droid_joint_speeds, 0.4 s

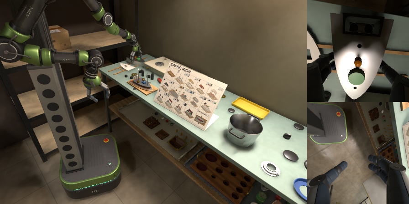R joints -3 -48 130 0 -104 1, 162 -216 164, 31 1 -95, 95 4 31, 49, tips 0 -34 146, 12 32 147, -12 32 147. L joints 37 31 30 13 -23 162, 552 559 40, -1 0 -100, 88 48 -1, 95, tips 0 56 145, 12 -58 146, -12 -55 146. Torso joints 839. Base. Camera 152 -1129 775, 27 76 -59, 95 -31 4

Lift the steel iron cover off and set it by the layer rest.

[0.00, 0.00, 0.00, 0.00, 0.00, 0.00, 0.61, 0.000, 0.000, 0.000, 0.000, 0.000, 0.000, 0.000, 0.000, 0.000, 0.00, 0.00, 0.00, 0.00, 0.00, 0.00, 0.08, 0.000, 0.028, 0.000, 0.000, -0.022, 0.000, 0.000, -0.027, 0.000, 0.000, 0.000, 0.000, 0.000]
